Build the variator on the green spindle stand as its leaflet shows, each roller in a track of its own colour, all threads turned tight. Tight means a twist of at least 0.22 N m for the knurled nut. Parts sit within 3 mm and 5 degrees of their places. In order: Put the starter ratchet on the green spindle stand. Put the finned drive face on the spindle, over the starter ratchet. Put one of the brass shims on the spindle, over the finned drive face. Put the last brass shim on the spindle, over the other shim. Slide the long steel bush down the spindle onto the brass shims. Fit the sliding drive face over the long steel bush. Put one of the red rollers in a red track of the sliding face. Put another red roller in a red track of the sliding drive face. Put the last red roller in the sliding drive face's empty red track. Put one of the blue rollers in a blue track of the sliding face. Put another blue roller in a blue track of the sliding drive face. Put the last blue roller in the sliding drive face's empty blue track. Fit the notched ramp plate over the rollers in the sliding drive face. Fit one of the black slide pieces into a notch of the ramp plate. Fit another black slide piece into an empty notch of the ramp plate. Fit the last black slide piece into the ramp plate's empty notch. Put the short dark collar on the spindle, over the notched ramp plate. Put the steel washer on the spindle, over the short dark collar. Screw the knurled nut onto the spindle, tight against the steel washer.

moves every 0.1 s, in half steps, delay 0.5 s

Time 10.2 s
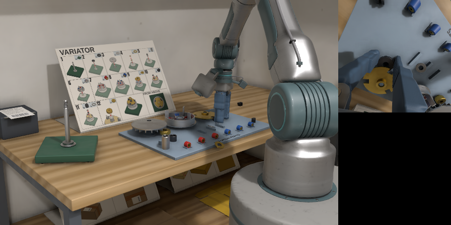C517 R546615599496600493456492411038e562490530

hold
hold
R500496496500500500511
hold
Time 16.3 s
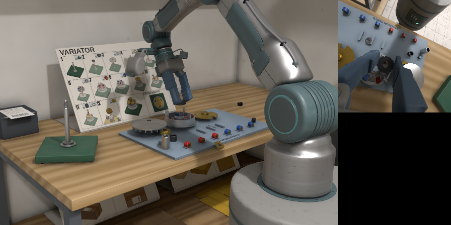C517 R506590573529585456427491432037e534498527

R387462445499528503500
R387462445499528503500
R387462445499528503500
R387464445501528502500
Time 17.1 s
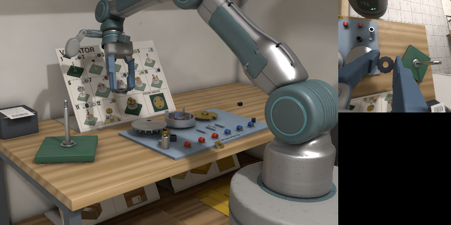C517 R458575550510585449406491466037e518501518

R454500479499512503500
R476512488500508500500
R492510495
hold
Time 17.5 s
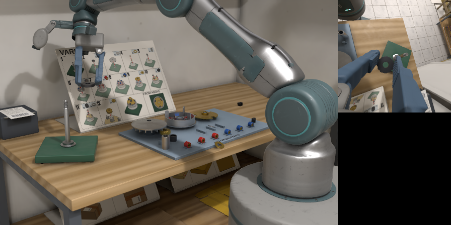C517 R435568539500585448402490483037e509506513

hold
hold
hold
hold
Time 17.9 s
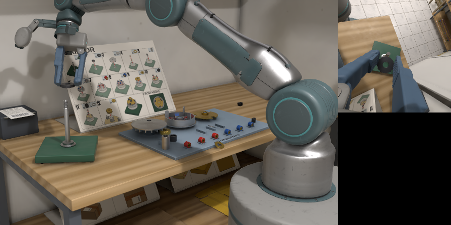C517 R423568534495585448401490493037e504511512

R506498500
R507498502
hold
hold
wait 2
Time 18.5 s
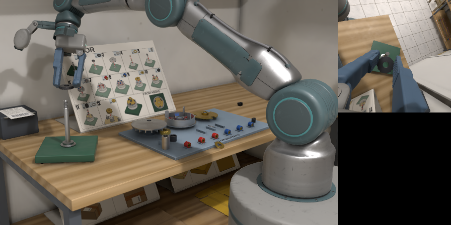C517 R423569533495585448401490493037e504511512

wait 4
R504504483
R506510466
R505514457
R505514462501500502500
R505516474
R505516485
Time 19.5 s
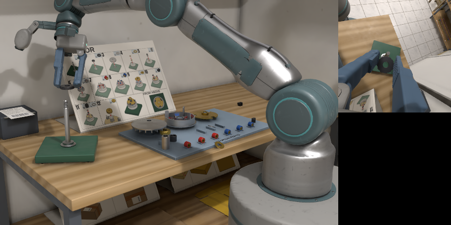C517 R423569534495585448401490493037e504510512

R504518494
R502524499
R504530500
R504534500
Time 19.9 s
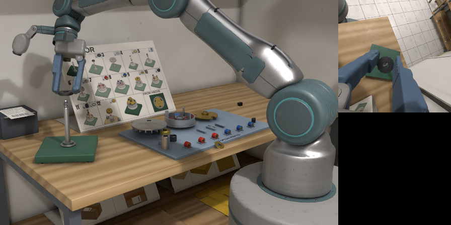C517 R424573526495585448401490493037e506504508

R503542501
R503554501
R504566499
R504568499
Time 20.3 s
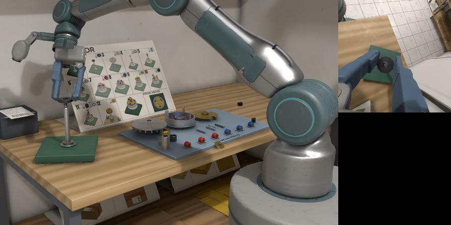C517 R424577524494585448401489493037e506504507

R504568499
R504564499
R504548499
R504532500
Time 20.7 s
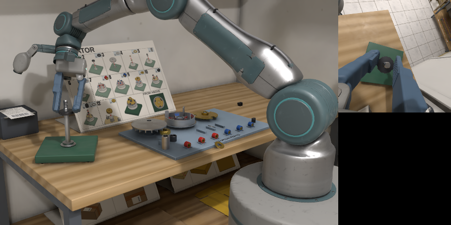C517 R424587525494585448401489493037e505506508

R504514500
hold
R504496499
hold
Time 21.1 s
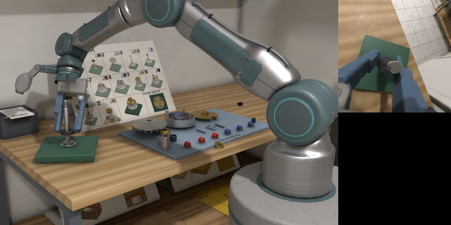C517 R424602525494585448401489493037e502511510

R504496499500500500511
hold
hold
hold
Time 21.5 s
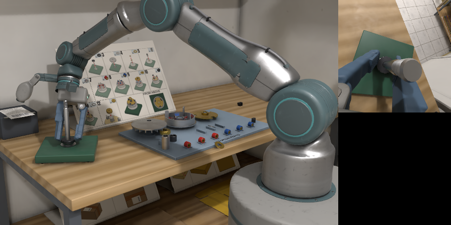C517 R424607525494585448401489493037e501513510

hold
hold
R504476499
R502454499
R502418499
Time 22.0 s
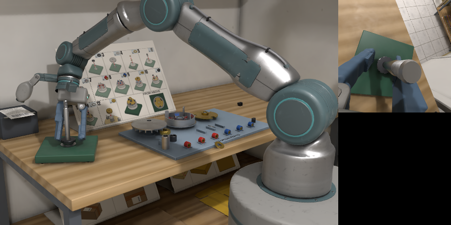C517 R424607525494585448401489493048e501513510

R502394499
R507378502499498498500
R519380504500492496500
R549404511505474490500
R583434520508454482504
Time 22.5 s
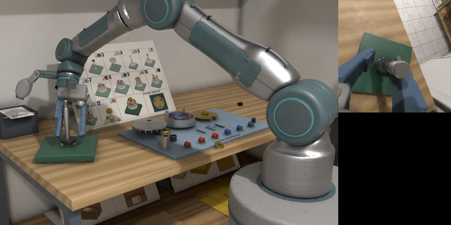C517 R424603525494585448401489493048e502511509

R612474530512436474500
R629504536514426469506
R636526538515420466500
R635534540515418466500
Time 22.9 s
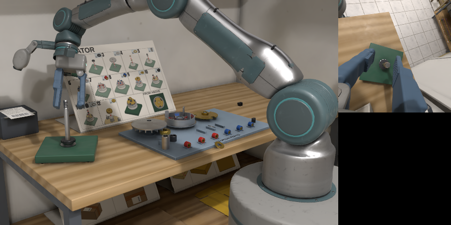C517 R425579525497586448401491491048e506505507

R631540540515420466500
R625544540516424468503
R605548535515436473500
R584552528511448479500
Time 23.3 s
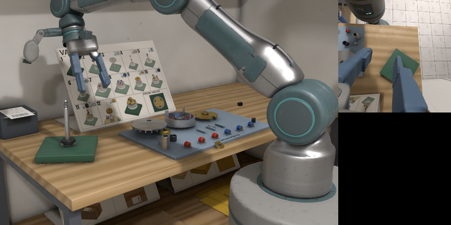C517 R446572531529587461413508452054e507502505

R560556522507462485500
R542556516505474490500
R527554509504486494500
R514546503503492497500
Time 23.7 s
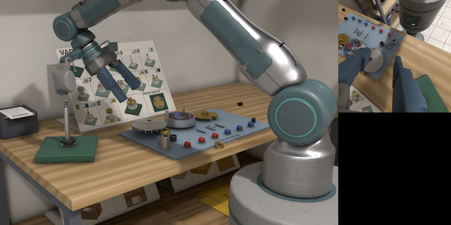C517 R472581540561579497456531416057e510494498

R506526500
R504508499
hold
hold
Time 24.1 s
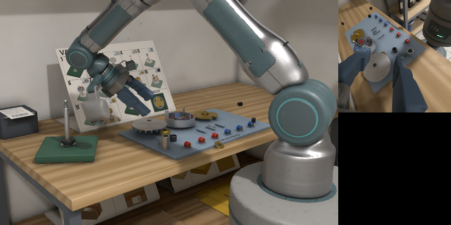C517 R485592545568571520485540409057e511492495

hold
hold
hold
hold
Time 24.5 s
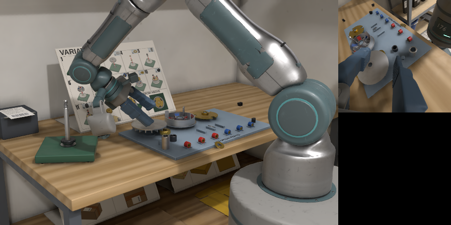C517 R487599545568569523489541409057e509494496

hold
R502512506
R501526513
R501532515
R503526514
R504522511
R504520511
R502518512
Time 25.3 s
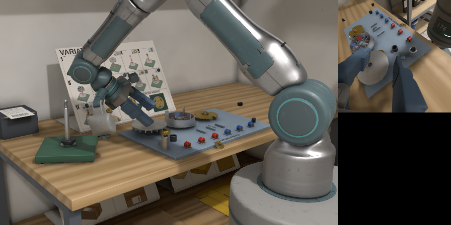C517 R487600545568570523489541409057e509494496

R502514512
R504508509
R503502507
R502498506
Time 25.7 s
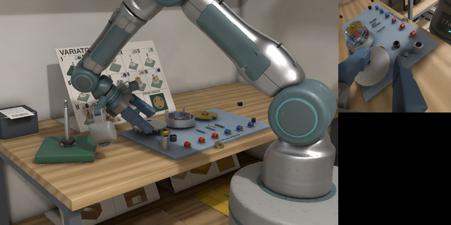C517 R487606548568569523489541409057e506498499

hold
hold
hold
R502498499501500502485
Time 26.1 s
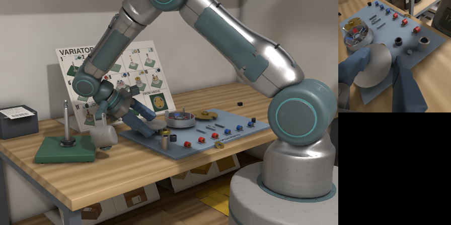C517 R487610551568569523489541409057e505501501

hold
hold
hold
hold
hold
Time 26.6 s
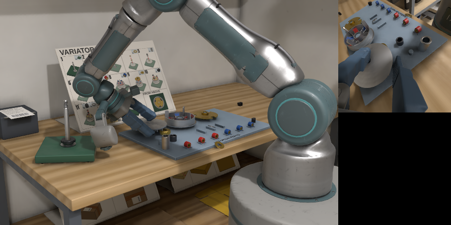C517 R487610552568570523489541409057e505501501

hold
hold
R504482499
R501460497
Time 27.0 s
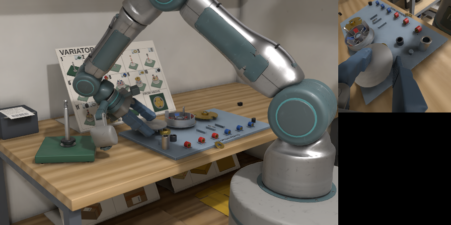C517 R487610552568570524489542410054e505501501

R484436491498496501500
R462422480500490500500
R440418467502484499500
R424420458502482499500
R416424455502480499500
R414428454500478500500
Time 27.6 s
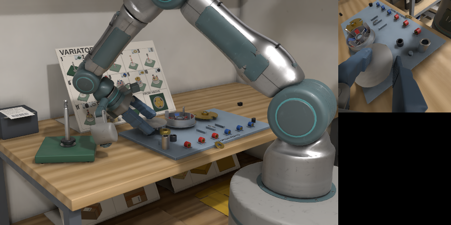C517 R487607551567570523489541409054e507499500

R414430454500478500500
R416434455502480499500
R426446462502482499500
R438462468500484500500
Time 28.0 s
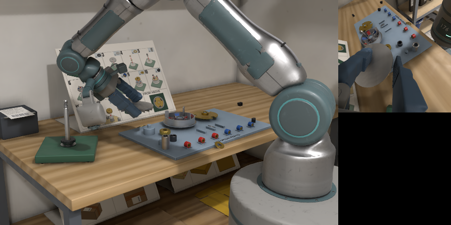C517 R475590545565570530498541409054e507494492

R462486480500490500500
R483504489
R497508497501498502500
R499502498501498502500
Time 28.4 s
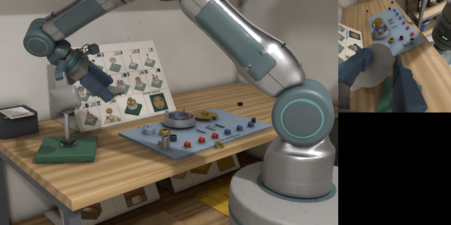C517 R456576535559570540513540409054e503495483

hold
hold
hold
hold
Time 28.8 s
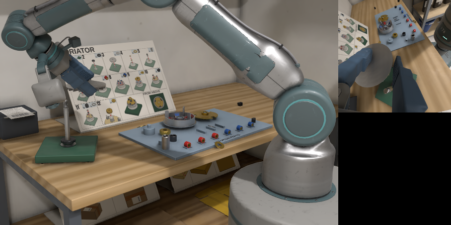C517 R447573530556570544520540411054e499498480

R504496500
hold
hold
R489498483502500499500
R474500465504500500500
